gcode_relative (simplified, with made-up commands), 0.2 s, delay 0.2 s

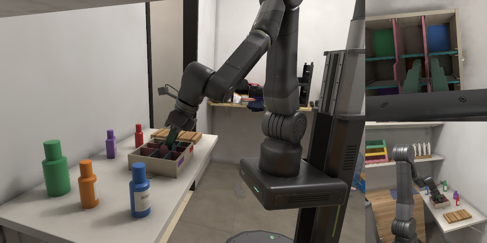R 488 85 51, 37 -18 -91, -43 -90 0, 13. Camera 518 708 284, -11 -96 -25, -99 11 0

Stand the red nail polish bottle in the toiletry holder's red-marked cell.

G91 G1 X0.1 Y0.0 Z11.4
